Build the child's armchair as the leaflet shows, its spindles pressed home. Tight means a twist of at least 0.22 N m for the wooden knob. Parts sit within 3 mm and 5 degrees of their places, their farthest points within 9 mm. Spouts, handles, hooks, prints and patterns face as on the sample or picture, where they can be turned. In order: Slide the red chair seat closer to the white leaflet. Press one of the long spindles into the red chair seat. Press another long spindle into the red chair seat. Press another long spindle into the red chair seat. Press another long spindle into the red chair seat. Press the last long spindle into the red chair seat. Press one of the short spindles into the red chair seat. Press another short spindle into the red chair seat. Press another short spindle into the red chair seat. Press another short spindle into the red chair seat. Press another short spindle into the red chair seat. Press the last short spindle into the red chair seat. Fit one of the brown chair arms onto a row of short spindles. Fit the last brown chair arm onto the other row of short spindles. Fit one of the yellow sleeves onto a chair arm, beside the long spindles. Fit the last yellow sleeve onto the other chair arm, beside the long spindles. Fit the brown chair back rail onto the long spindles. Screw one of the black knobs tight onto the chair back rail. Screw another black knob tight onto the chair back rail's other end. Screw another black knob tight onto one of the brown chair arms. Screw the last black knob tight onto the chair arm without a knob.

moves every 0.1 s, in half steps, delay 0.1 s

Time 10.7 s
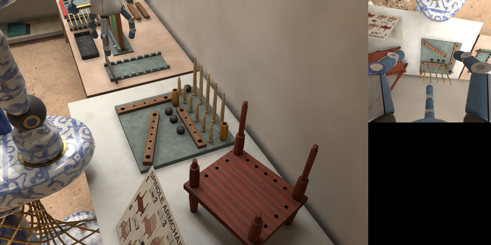C543 R449632471500600500509500600105t500437647i551530647m449530647e377590444

R577568433498544498500t500508500i491494500m509494500
R575568433500544498500t500508500i490494500m510494500
R575566433500542498500t500508500i490494500m510494500
R575566433498542498500t500508500i489494500m511494500
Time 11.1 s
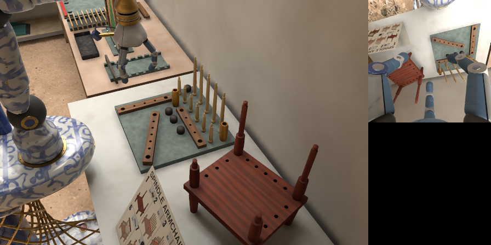C543 R465647456500600501542499591081t500447647i540523647m460523647e387590448

R577568435498544498500t500508500i494497500m506497500
R577568435498546498500t500511499i495497499m505497499
R577566433498548500500t500512499i496498499m504498499
R577566433500548498500t500504499i493496498m507496498
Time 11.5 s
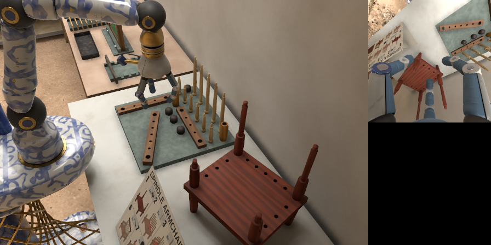C543 R482662441500600500570500571060t500459647i531518647m468518647e405594451

R577568433500550498500t500514496i479488492m521488492
R575568435498550498500t500503501i500500501m500500501
R573568439498548498500t500511498i491495497m509495497
R558568448498540498500t500497502i510506504m490506504
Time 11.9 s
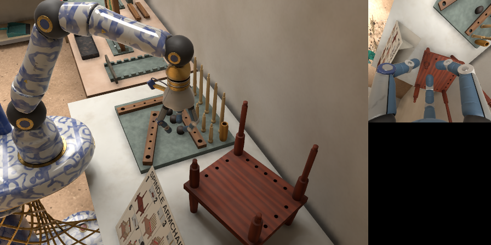C543 R498676427499600500592501540038t500468646i521512644m479512644e425604450

R543564461498530498500
R526548480500518498500
R513534493500508498500
R504520498i502501500
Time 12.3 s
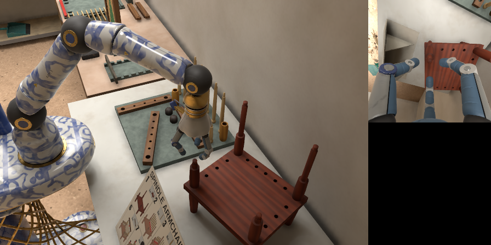C543 R507689419499600500598500521050t500467647i528516647m472516647e433611449

R500508500
R500502500
hold
hold
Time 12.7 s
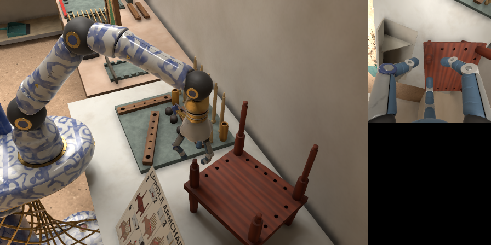C543 R507691419500600500598500521051t500466647i529517647m471517647e433611449

R498514500
R498530498
R498546498
R498556500t500503500i497498500m503498500
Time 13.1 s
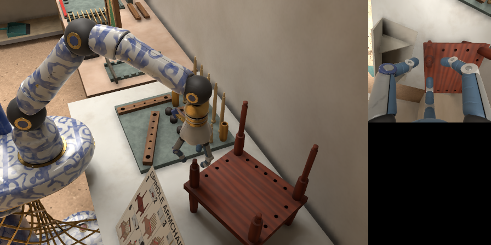C543 R507697419500600500598500521051t500466647i530517647m471517647e435612449

R500562502t500505500i495497500m505497500
R500560500t500505500m505497500e520518507
R500556498t500505500i495497500m505497500
R498548500t500505500i495497500m505497500
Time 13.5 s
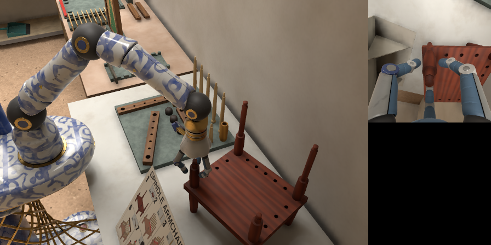C543 R507710419500600500598500521039t500472647i525514647m476514647e439616450

R498530500t500505500i495497500m505497500
R500510502t500505500i495497500m505497500
Rt500505500i495497500m505497500
R500500500t500503499i495497498m506497498
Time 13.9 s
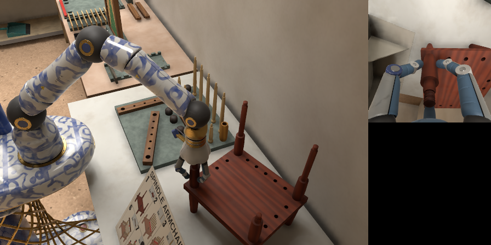C543 R507714419500600500598500521029t500477647i520512648m480511648e440617450

Rt500510495i487492493m514492492
Rt500517492i479488488m522487487
Rt500518491i477487486m524486485
Rm523487486
hold
R500496500
Rt500515493i481489489m520489488
R496492502t500513494i483490491m517490490
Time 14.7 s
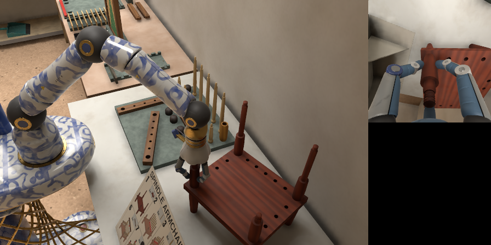C543 R507715419500600500598500521027t500478646i519511646m482511647e440617449

R492490503t500515494i481489490m520489489
R483490507t500516493i479487488m522487487
R475490512t500517492i478487487m523486486
R467490516i478486486
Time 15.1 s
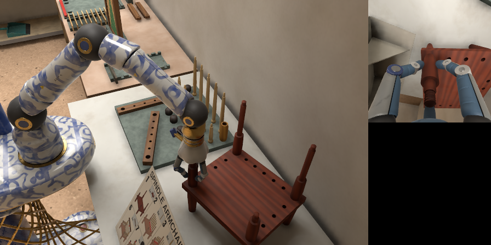C543 R504714421500600500598500521027t500479646i519512647m481511647e437615450

R463492517
R461492517500502500500
R461492517
R459492517
